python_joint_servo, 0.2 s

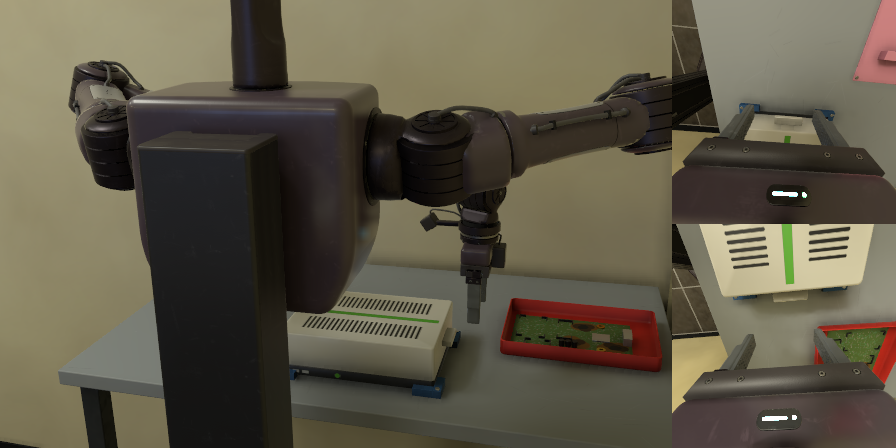R joints 108 64 -119 127 -75 -2 62, 365 -253 971, 0 0 -100, 100 -1 0, 85. L joints 103 42 -114 125 -72 0 81, 369 144 971, 0 0 -100, 100 0 0, 85. Torso joints 794. Base. Camera -855 -374 1503, 91 28 -30, 28 -96 -3
right.servo_j([1.882, 1.114, -2.079, 2.218, -1.303, -0.027, 1.074])
right.gripper.move(0.085)
left.servo_j([1.806, 0.726, -1.981, 2.176, -1.263, -0.002, 1.410])
left.gripper.move(0.085)
torso.move(0.794)
base.move(0.000, 0.000, 0.000)

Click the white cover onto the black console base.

right.servo_j([1.949, 1.153, -2.105, 2.238, -1.332, 0.007, 1.052])
left.servo_j([1.874, 0.759, -2.012, 2.214, -1.260, 0.040, 1.408])
